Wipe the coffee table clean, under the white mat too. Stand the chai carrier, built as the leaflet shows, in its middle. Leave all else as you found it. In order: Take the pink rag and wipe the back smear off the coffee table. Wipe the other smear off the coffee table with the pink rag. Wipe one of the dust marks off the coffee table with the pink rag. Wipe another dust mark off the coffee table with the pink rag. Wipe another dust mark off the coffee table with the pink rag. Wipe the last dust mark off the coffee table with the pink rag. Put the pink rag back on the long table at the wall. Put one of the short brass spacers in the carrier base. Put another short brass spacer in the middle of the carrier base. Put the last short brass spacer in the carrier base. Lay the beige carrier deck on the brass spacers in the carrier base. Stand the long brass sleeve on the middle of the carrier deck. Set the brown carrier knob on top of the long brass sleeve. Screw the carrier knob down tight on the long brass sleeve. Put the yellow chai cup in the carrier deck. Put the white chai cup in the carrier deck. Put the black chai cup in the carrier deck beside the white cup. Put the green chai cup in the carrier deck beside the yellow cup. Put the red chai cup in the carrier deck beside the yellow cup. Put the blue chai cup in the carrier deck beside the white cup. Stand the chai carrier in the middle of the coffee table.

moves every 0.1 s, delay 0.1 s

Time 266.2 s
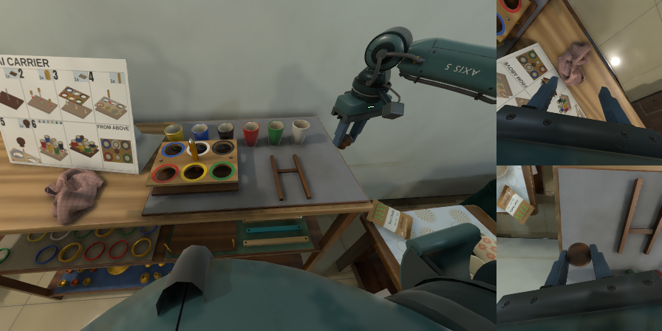C546 R561579351500600500405500468036e614530297 L383549313503599514427511432070e365532243 E486546

R452481501
R447491501e468482527
R445497500500500501500
R446497500
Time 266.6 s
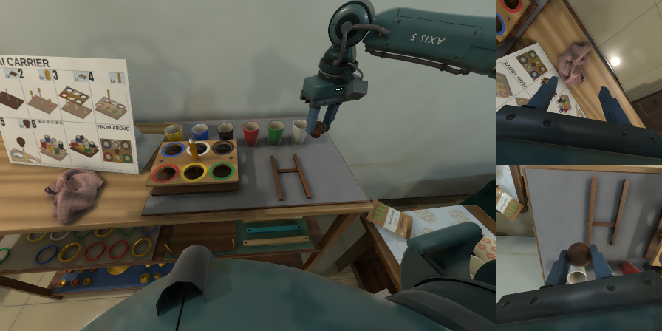C546 R539572351501600500405501468036e603523308 L383549313503599514427511432070e365532242 E486546

R446497500
R446497500
R445497500e456490518
R446497500e454490515
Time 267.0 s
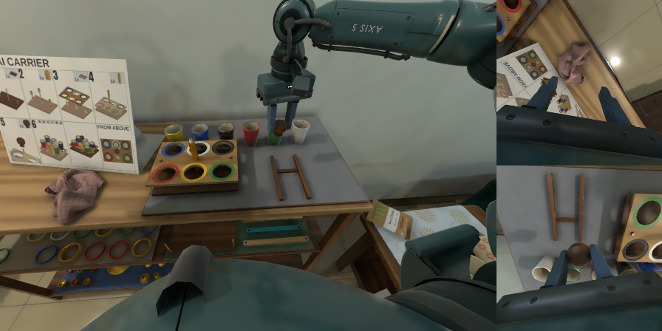C546 R512571351501600500405501468036e580517321 L383549313503599514427511432070e365532242 E486546

R447497500e453493512
R447497500e452496510
R446497500e450498507
R446497500e449499503
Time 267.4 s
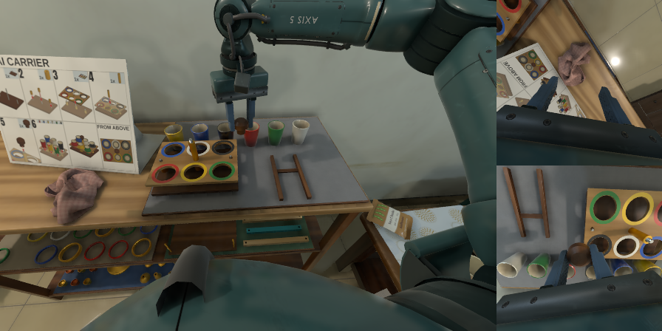C546 R488569352501600500405501468036e558515326 L383549313503599514427511432070e365532242 E486546

R446497500e448500499
R449497500
R456497500
R466498500
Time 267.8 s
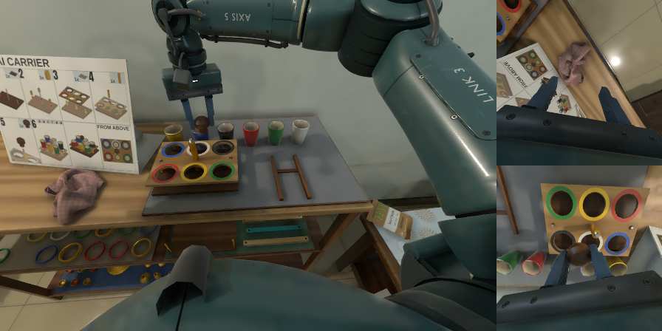C546 R466568352501600500405501468036e535516324 L383549313503599514427511432070e365532243 E486546

R481499500
hold
hold
hold
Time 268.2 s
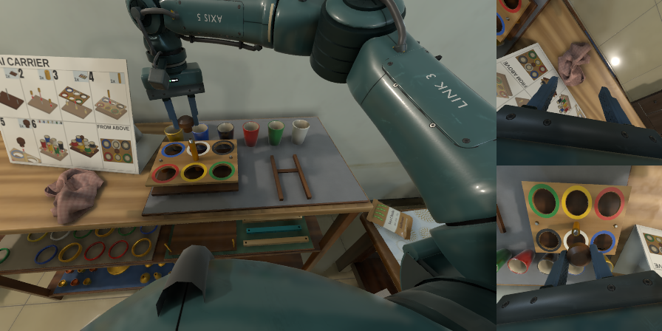C546 R461567352500600500405500468036e530516323 L383549313503599514427511432070e365532243 E486546

hold
hold
R503501491
R506502482
R505504485499500500500
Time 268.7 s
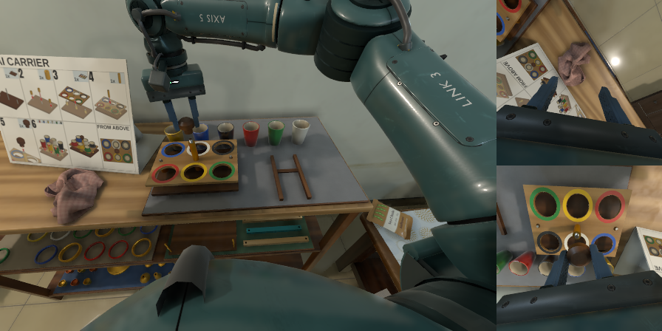C546 R463568348500600501405501468036e533515324 L383549313503599514427511432070e365532242 E486546

R503506493
R501509497
R500509499
R500505500
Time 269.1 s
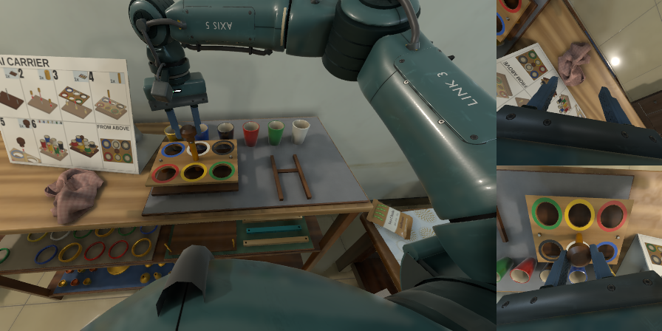C546 R463571346500600500405500468036e534516324 L383549313503599514427511432070e365532242 E486546

R500502500
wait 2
R500502500500523501500
R500502500500545501500
R500502500500553501500e499492497
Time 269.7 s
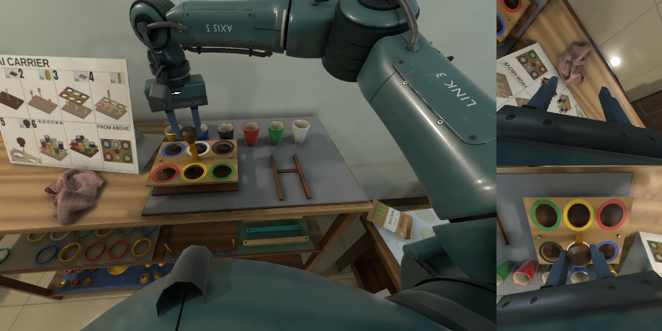C546 R463571346500600500402500481036e534516324 L383549313503599514427511432070e365532243 E486546

R500502500499553501500
R500502500499554501500
R500502500500554501500
R500502501500554501500e498490496
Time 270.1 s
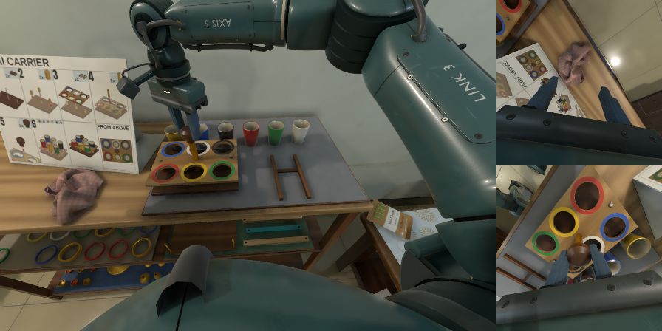C546 R463571346500600500419500559036e534513323 L383549313503599514427511432070e365532243 E486546

R500502501500554501500
R500502501500554501500
R500502501500554501500
R500502501500554501500e496489494
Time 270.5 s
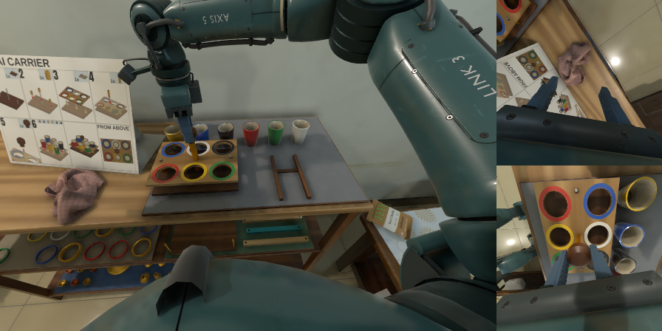C546 R463571346500600500487500599036e533509321 L383549313503599514427512432070e365532243 E486546

R500502501500554500500
R500502501500554500500
R500501501500554501500
R500501501500553501500
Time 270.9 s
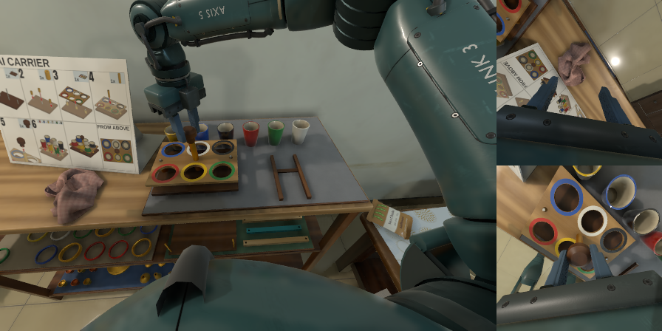C546 R463571346500600500571500570036e531504318 L383549313503599514427511432070e365532243 E486546

R500501501500553501500
R500501501499554501500e493489491
R500501502499553501500
R500501502500553501500e496494495
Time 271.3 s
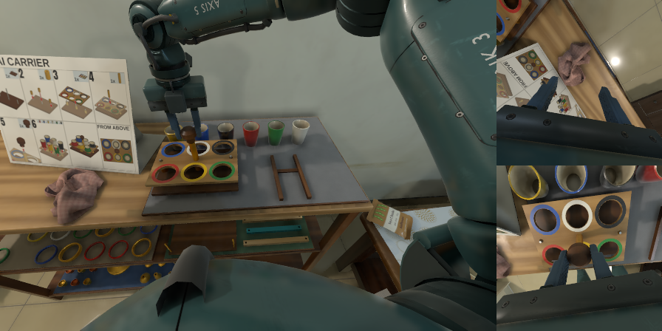C546 R463571346500600500600500496036e528499314 L383549313503599514427511432070e365532243 E486546

R500501502500554501500e499497498
R500501502500554501500e501500500
R500501501500554501500e502502502
R500501502500553501500e501500500
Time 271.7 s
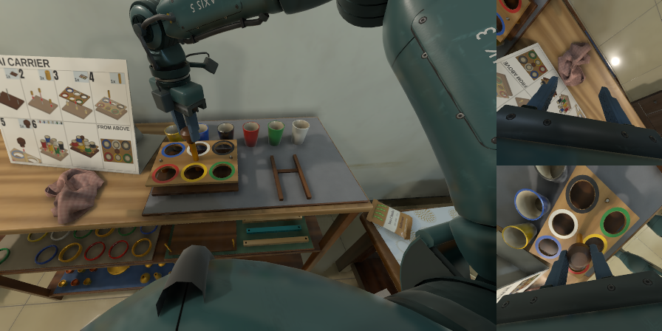C546 R463571346501600499573499431036e528499314 L383550313503599514427511432070e365532243 E486546

R500501502500553501500
R500501502501553501500
R500501502501550501500
R500501502500531500500
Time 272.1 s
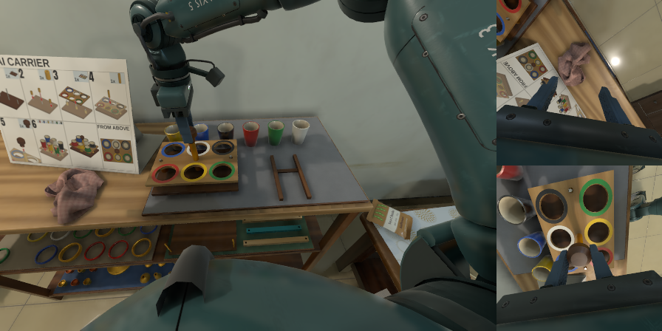C546 R463571346500600499500499400036e526497312 L383549313503599514427512432070e365532243 E486546

R500501501501510500500
hold
hold
R500501501501478500512
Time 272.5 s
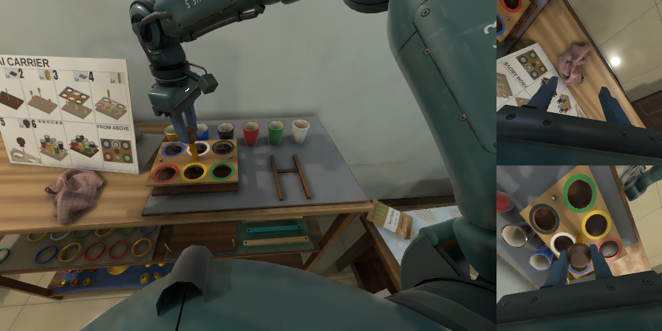C546 R463571346500600500473500404036e525496310 L383549313503599514427511432070e365532243 E486546

R500501501501455500500
R500501501500447500500
R500499500500447499500
R500500500501448499500
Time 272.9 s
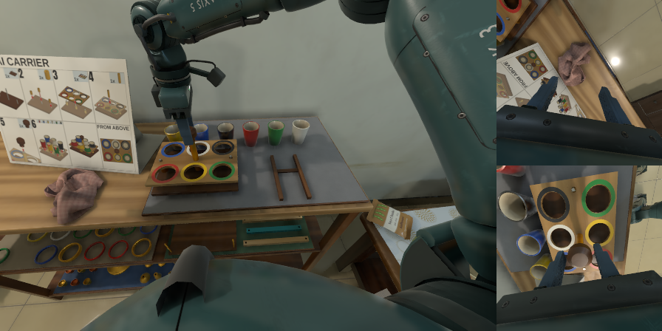C546 R463572346500600500525500403048e528499313 L383549313503599514427511432070e365532242 E486546

R500500500501448500500
R500500500500447500500
R500500500500448500500
R500500500500448500500
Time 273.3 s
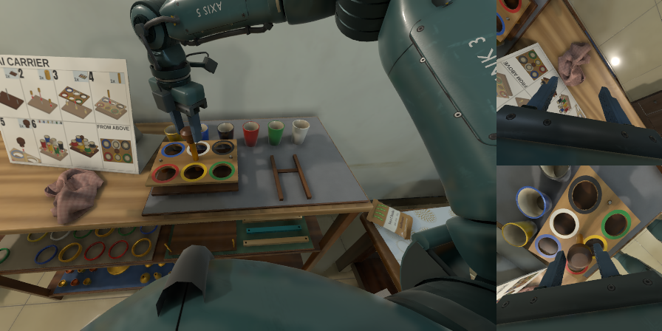C546 R463572346500600500592500460048e531504318 L383549313503599514427511432070e365532242 E486546

R500500500501448499500
R500500500501448500500
R500500500500448500500e503506504
R500501500500448499500
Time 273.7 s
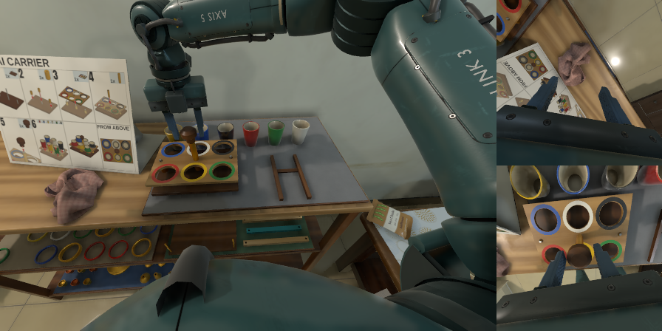C546 R463571346500600500596500529048e533508320 L383549313503599514427512432070e365532243 E486546

R500500499501448499500
R500500500501448500500
R500500500500447500500
R500500500500448500500
